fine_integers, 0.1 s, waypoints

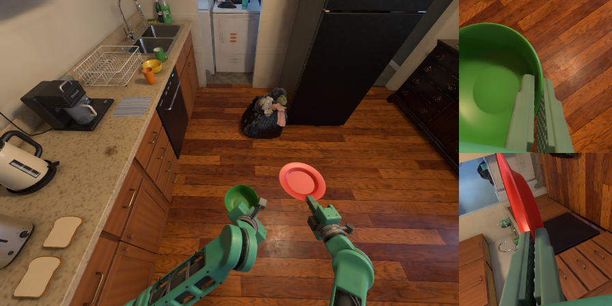R 632 -82 1031, 75 55 -36, -29 -21 -93, 3. L 480 69 1035, 65 5 -76, -27 -92 -29, 6. Base. Camera 264 38 1639, 51 31 -80, 52 -86 0
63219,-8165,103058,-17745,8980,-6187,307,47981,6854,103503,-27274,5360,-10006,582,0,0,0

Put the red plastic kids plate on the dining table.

63134,-8071,102998,-17751,8916,-6159,47,47929,6975,103453,-27263,5271,-10008,51,-7111,-14615,-2902
